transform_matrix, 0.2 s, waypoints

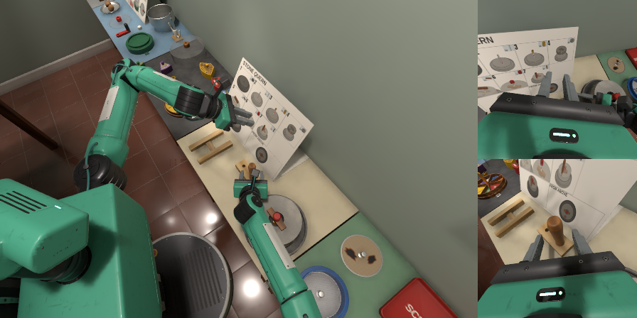R 515 195 104, 32 77 -56, 92 -38 0, 60. L 547 298 293, 78 -12 -61, -15 -99 0, 24. Base. Camera 393 -180 924, 10 48 -87, 94 -32 -7
right matrix: 0.211 0.923 0.321 0.515 0.515 -0.385 0.766 0.195 0.831 0.003 -0.556 0.104; gripper: 0.060
left matrix: 0.607 -0.155 0.779 0.547 -0.094 -0.988 -0.123 0.298 0.789 0.001 -0.615 0.293; gripper: 0.024
base: 0.000 0.000 0.000

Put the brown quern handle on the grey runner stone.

right matrix: 0.214 0.922 0.322 0.526 0.519 -0.386 0.763 0.221 0.828 0.003 -0.561 0.084; gripper: 0.040
left matrix: 0.614 -0.164 0.773 0.548 -0.105 -0.986 -0.126 0.298 0.783 -0.003 -0.622 0.292
base: 0.000 0.000 0.001
